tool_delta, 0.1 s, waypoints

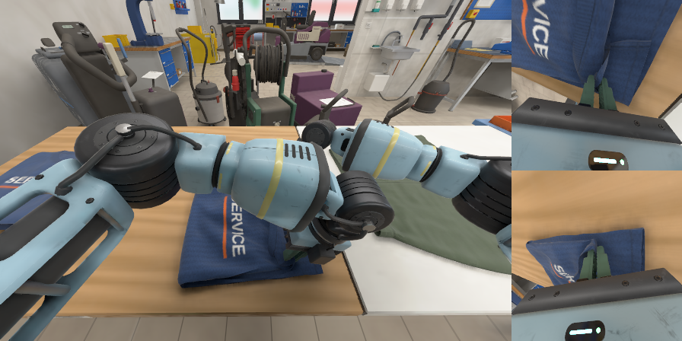R 64 402 370, -44 90 1, 90 44 3, 4. L 81 400 159, -34 94 0, 94 34 3, 10. Base. Head 0 42. Camera 435, 0 67 74, 100 0 0

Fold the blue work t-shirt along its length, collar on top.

R500499499500500500516 L500500501500500500510 B500501500 E498501
